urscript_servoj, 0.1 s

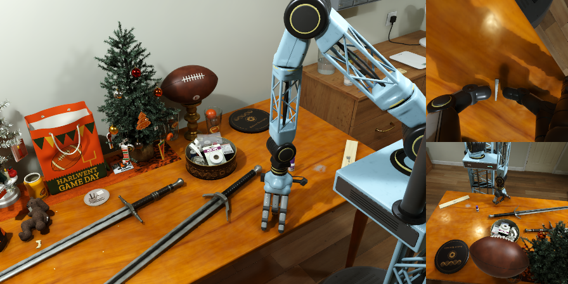R joints -40 44 -1 136 -35 0 -60, 386 268 3, 0 0 -100, -70 71 -1, 19, tips 0 -22 158, 30 125 157, 0 20 160, -30 125 157. Torso joints 533. Camera -437 1012 1060, 71 -41 -57, -52 -85 -3
servoj([-0.7000, 0.7704, -0.0098, 2.3714, -0.6027, -0.0012, -1.0539])
rq_move(223)
set_thumb([0.000, -0.022, 0.158])
set_index([0.030, 0.125, 0.157])
set_middle([0.000, 0.020, 0.160])
set_ring([-0.030, 0.125, 0.157])
set_torso([0.533])

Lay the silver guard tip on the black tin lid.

servoj([-0.6979, 0.7719, -0.0092, 2.3713, -0.6033, -0.0006, -1.0545])
rq_move(235)
set_thumb([0.000, -0.018, 0.158])
set_middle([0.000, 0.016, 0.160])
